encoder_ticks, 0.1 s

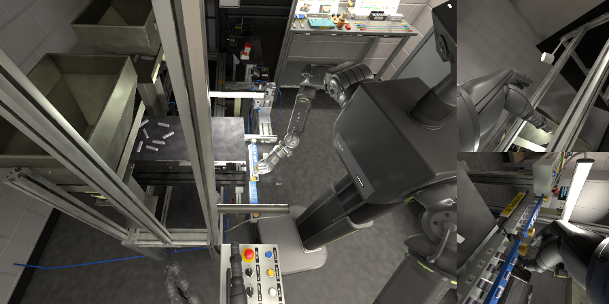R joints -23 60 -49 117 -68 -33 41, 290 -227 924, 71 -28 -64, 37 93 -1, 20, tips 13 17 104, 13 61 105, 5 36 62, -8 34 55, -18 33 50. L joints 30 35 0 109 103 -34 32, 548 193 1457, 15 -98 13, -88 -19 -43, 81, tips 13 10 103, 18 -89 104, 3 -89 105, -11 -90 102, -24 -88 86. Torso joints 937. Base. Camera 533 235 1793, -11 -55 -83, -99 17 2
1787,2734,1488,3385,1277,1675,2518,20,13,17,104,13,61,105,5,36,62,-8,34,55,-18,33,50,2386,2447,2044,3287,3215,1663,2415,81,13,10,103,18,-89,104,3,-89,105,-11,-90,102,-24,-88,86,937,0,0,2048

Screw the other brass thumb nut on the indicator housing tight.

1789,2717,1487,3360,1256,1685,2534,20,13,17,104,13,61,105,5,37,62,-8,34,55,-18,33,50,2386,2447,2044,3288,3215,1663,2415,81,13,10,103,18,-89,104,3,-89,105,-11,-90,102,-24,-88,86,937,0,0,2048
